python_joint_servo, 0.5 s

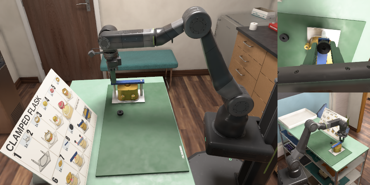R joints -7 40 54 0 86 163, 659 11 124, 0 0 -100, 41 -91 0, 28. Torso joints 329. Base. Camera 353 864 652, 17 -81 -56, -98 -19 -2
arm.servo_j([-0.127, 0.695, 0.938, 0.001, 1.506, 2.846])
arm.gripper.move(0.028)
torso.move(0.329)
base.move(0.000, 0.000, 0.000)

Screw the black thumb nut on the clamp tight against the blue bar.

arm.servo_j([-0.128, 0.695, 0.939, 0.000, 1.506, 2.735])
arm.gripper.move(0.038)
